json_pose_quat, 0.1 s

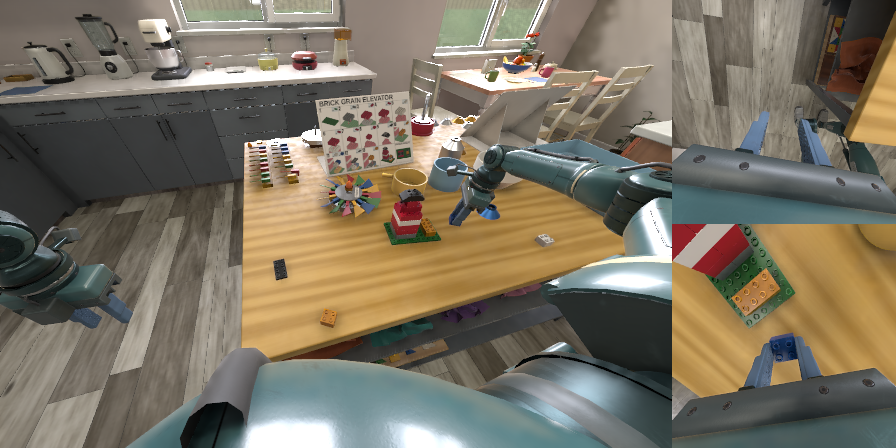R 476 -563 858, 10 14 -99, 80 -59 0, 30. L 417 295 931, 0 1 -100, -17 -99 -1, 41. Base. Head -20 44. Camera 106 -28 1337, 68 -25 -69, -34 -94 0
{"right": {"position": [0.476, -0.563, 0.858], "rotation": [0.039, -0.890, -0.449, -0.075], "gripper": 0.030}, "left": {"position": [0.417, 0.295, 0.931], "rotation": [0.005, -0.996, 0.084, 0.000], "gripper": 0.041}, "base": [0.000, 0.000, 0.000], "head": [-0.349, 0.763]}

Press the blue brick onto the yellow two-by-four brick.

{"right": {"position": [0.492, -0.536, 0.873], "rotation": [0.046, -0.854, -0.513, -0.074], "gripper": 0.001}, "left": {"position": [0.417, 0.294, 0.931]}}
